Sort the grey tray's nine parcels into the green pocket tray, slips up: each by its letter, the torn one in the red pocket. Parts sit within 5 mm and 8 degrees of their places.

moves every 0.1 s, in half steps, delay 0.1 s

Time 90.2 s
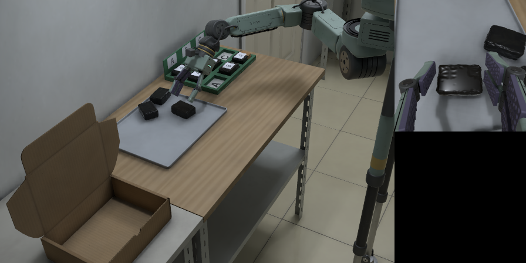C536 R475732617450567446427500568065e591693679

R500546500
R500544500
R500534500
R500520500
R500508500
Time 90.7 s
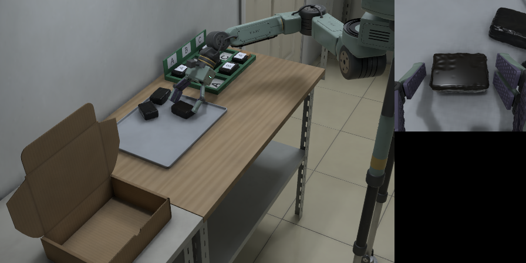C536 R475743617450567446427500568089e591699679

hold
hold
hold
R500500500502500499483
hold
R500500500500500500500
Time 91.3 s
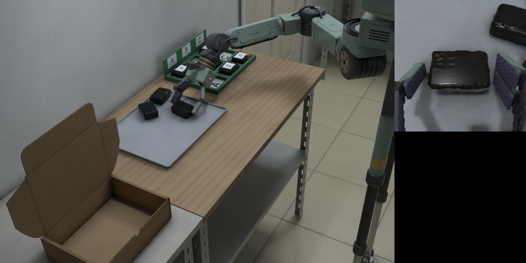C536 R475744617450568446427500568089e591699679

hold
hold
hold
R500490500500500500496
R502474499502500499500
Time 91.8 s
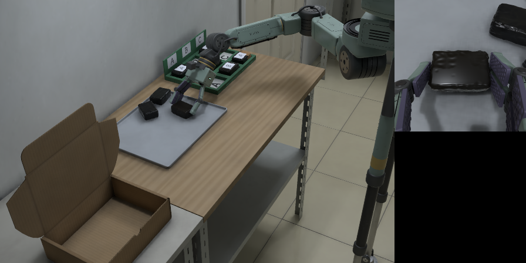C536 R475744617450568446427500568076e591699679

R517458495511496491500
R543448488525492478500
R564454481539488465500
R579474476551484458500
R588492472559482454500
